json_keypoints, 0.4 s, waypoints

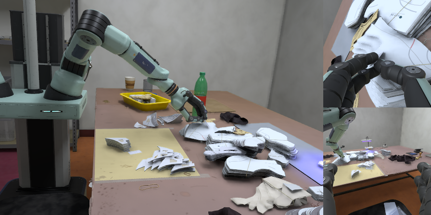R 490 -37 1033, 27 96 -7, 96 -28 -8, 152, tips 0 -92 177, 15 90 178, -15 90 178. L 275 805 848, 6 75 -66, 56 -57 -60, 0, tips 0 5 175, 15 -6 177, -15 -4 177. Camera 1391 415 1182, -95 17 -25, 16 98 7
{"right": {"points": [457.3, -152.3, 1041.2, 407.6, -13.2, 1040.0, 572.5, -61.2, 1025.6], "thumb": [0.0, -91.8, 176.7], "index": [15.2, 90.1, 178.2], "middle": [-15.2, 90.1, 178.2]}, "left": {"points": [267.4, 715.2, 926.5, 280.7, 799.8, 841.9, 269.4, 811.1, 853.8], "thumb": [0.0, 4.6, 174.9], "index": [15.2, -6.5, 177.1], "middle": [-15.2, -4.2, 176.5]}}

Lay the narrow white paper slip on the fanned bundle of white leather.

{"right": {"points": [457.1, -152.3, 1041.4, 407.4, -13.2, 1040.2, 572.3, -61.1, 1025.9]}, "left": {"points": [267.3, 714.3, 923.1, 280.5, 798.9, 838.5, 269.2, 810.3, 850.5], "thumb": [0.0, -12.4, 165.9], "index": [15.2, 8.2, 170.3], "middle": [-15.2, 8.8, 170.4]}}
